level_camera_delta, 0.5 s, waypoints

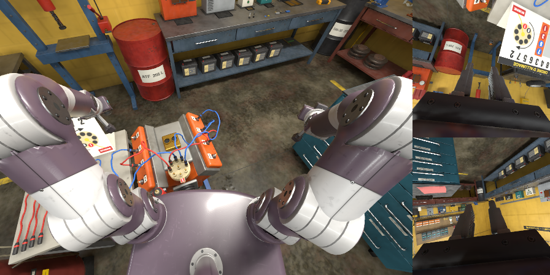R 426 475 428, 45 52 73, -85 0 53, 30. L -425 471 432, -36 73 57, -85 -1 -53, 32. Base. Head 0 57. Camera 1744, 0 84 54, 100 0 0

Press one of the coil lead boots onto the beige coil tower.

R496496495500500500500 L495500495500500499500 B421526645
